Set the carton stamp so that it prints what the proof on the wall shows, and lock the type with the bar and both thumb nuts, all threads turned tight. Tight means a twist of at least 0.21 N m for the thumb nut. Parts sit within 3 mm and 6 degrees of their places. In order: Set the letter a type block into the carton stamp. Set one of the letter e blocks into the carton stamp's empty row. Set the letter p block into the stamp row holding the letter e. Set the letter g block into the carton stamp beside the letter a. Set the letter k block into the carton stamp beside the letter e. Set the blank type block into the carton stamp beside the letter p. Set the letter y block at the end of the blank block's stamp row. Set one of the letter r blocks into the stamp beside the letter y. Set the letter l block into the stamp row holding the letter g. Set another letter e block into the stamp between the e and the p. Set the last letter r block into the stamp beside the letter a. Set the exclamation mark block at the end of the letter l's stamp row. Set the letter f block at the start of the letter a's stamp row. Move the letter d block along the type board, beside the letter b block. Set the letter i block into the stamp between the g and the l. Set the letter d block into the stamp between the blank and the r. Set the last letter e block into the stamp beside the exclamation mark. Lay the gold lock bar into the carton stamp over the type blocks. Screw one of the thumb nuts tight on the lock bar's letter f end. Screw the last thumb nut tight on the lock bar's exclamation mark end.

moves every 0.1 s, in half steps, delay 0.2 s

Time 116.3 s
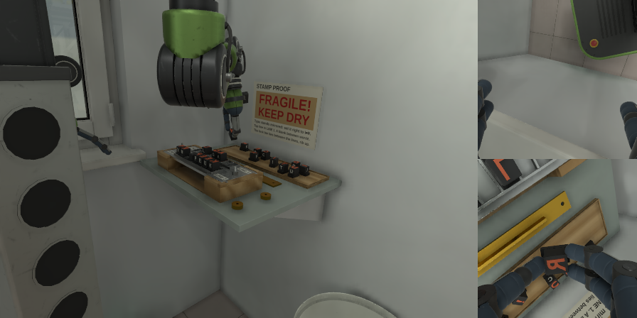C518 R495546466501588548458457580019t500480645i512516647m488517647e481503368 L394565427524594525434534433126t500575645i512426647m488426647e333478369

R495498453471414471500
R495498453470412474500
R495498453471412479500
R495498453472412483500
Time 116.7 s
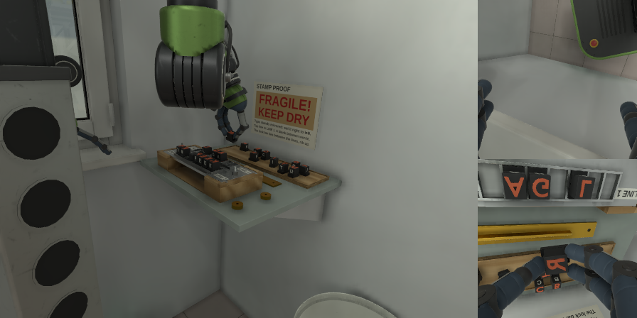C518 R494546457498595532416481552019t500480645i512516647m488517647e481503363 L394565427524594525434534433126t500575645i512426647m488426647e333478369

R496498455472410487500
R496500455473410492500
R497500453474408494500
R497500453478408496500
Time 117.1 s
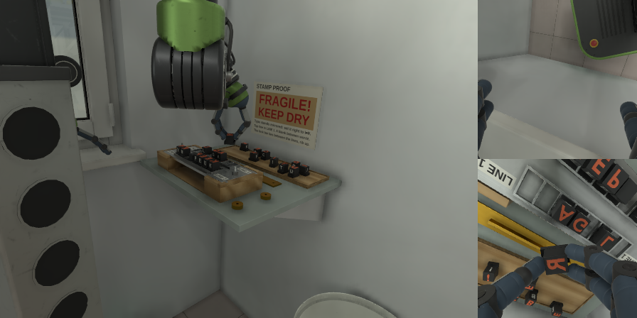C518 R493546449496599513400496502019t500480645i512516647m488517647e481502356 L394565427524594525434534433126t500575645i512426647m488426647e333478369

R497502456484410498500
R497510463492426498500
R498518472497444499500
R499516484500468500500
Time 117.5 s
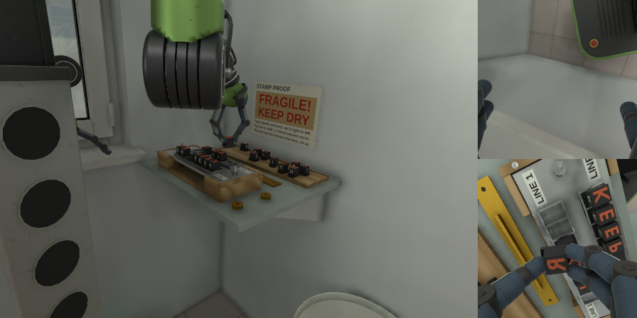C518 R493546441495600498413495450019t500480645i512516647m488517647e481501347 L394565427524594525434534433126t500575645i512426647m488426647e333478369

R500510493
hold
hold
hold
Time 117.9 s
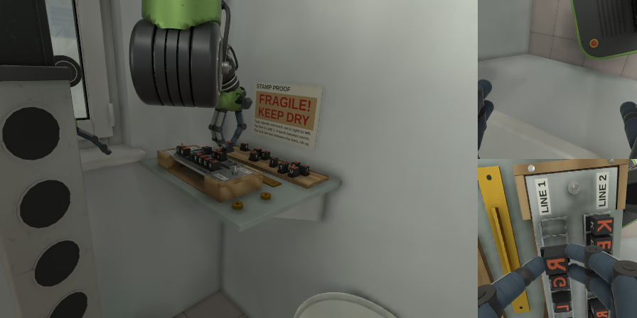C518 R493548438496600497425495435019t500480645i512516647m488517647e480500343 L394565427524594525434534433126t500575645i512426647m488426647e333478369

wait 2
R499522498
R499542498498502501500
R499552498
R499544498
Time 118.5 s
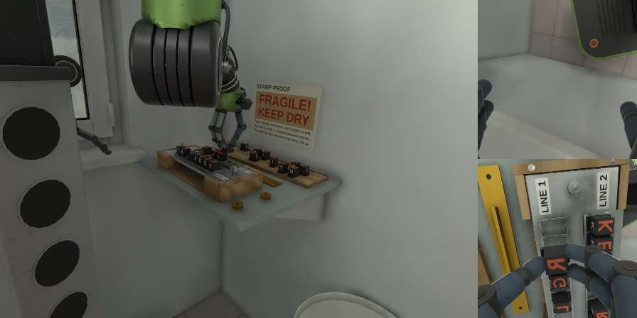C518 R492550438496600497424495435019t500480645i512516647m488517647e480500343 L394565427524594525434534433126t500575645i512426647m488426647e333478369

R500528500
hold
hold
hold
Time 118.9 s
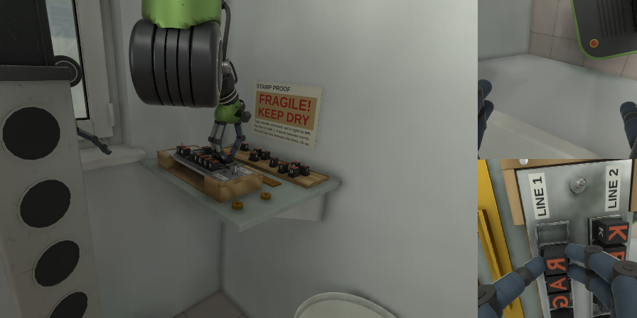C518 R492557438495600496424494435019t500480645i512516647m488516647e480500343 L394565427524594525434534433126t500575645i512426647m488426647e333478369

hold
hold
hold
R501500502
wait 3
R500502500t500503499m500497499
Rt500501500i500499500m500499500
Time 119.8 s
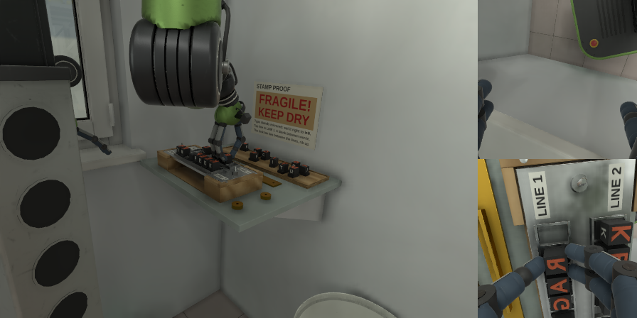C518 R492558438495600496424494435019t500480645i512516647m488517647e480500343 L394565427524594525434534433126t500575645i512426647m488426647e333478369

R500500500t500499500i500501500m500501500
R500494500t500498500i500502500m500502500
R500474500t500496500i500504500m500504500
R504456502500504500500t500496500i500505500m500505500
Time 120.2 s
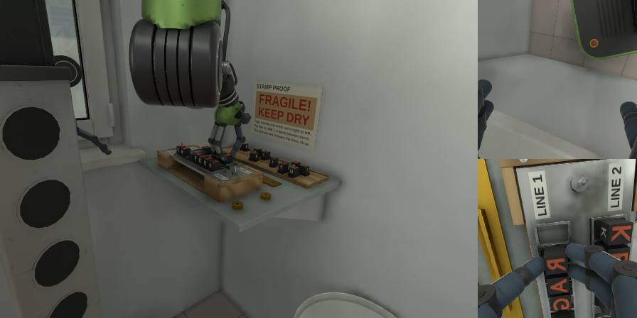C518 R492558438495600496424494435022t500479645i512518647m488518647e480500343 L394565427524594525434534433126t500575645i512426647m488426647e333478369

R527448518500524500500t500490500i500512500m500511500
R552456537502548499500t500493501m500510500
R578482558502572499500t500495500
R595510569499588498500t500498500
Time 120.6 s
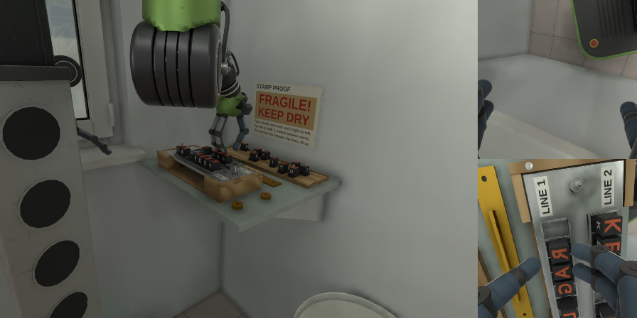C518 R496550441495600497417494445039t500471645i512527647m488527647e480501347 L394565427524594525434534433126t500575645i512426647m488426647e333478369

R605528576499596498500
R607532580499598498500
R606532578501596497500
R603530573499594496500
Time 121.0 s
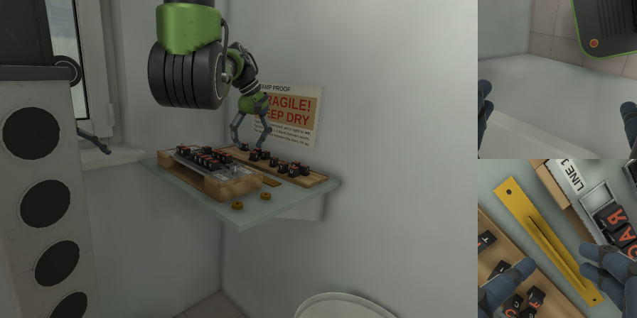C518 R513553454494600500400494497044t500469645i512530647m488530647e481503369 L394565427524594525434534433126t500575645i512426647m488426647e333478369

R586524560499580496500
R568518546499562498500
R540510526499536498500
hold
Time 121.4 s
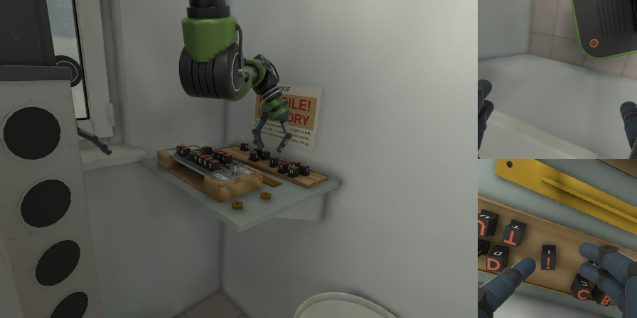C518 R529558465496600502411496546044t500469645i512530647m488530647e488500390 L394565428524594525434534433126t500575645i512426647m488426647e333478369

hold
hold
hold
hold
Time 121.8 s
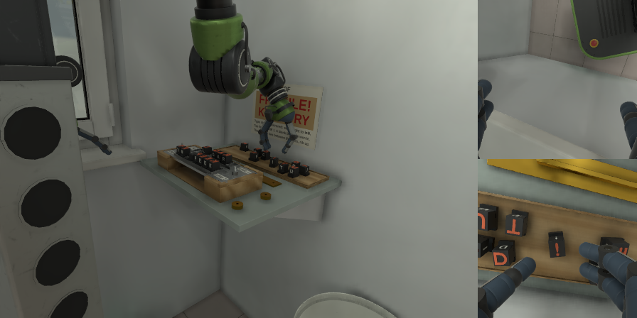C518 R531558467497600502415496552044t500469645i512530647m488530647e490499394 L394565427524594525434534433126t500575645i512426647m488426647e333478369

hold
R499500498
hold
hold
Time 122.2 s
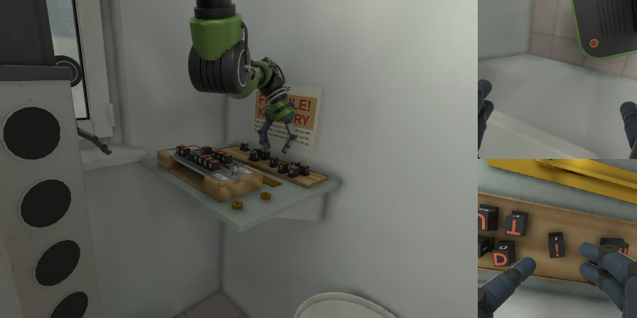C518 R531559467497600502414496552044t500469645i512530647m488530647e489499394 L394565428524594525434534433126t500575645i512426647m488426647e333478369

R499518498t500505500i500494500m500494500
R499536498
R499550498t500505500i500494500
R499548498t500505500i500494500m500494500
R499532498t500505500i500494500m500494500
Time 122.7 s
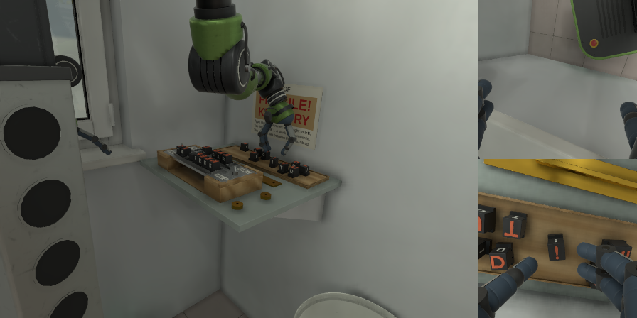C518 R531562467497600502414496552036t500473645i512526647m488526647e490499394 L394565427524594525434534433126t500575645i512426647m488426647e333478369

Rt500505500i500494500m500494500
Rt500505500i500494499m500494499
Rt500505500i500494499m500494499
Rt500505500i500494500m500495500
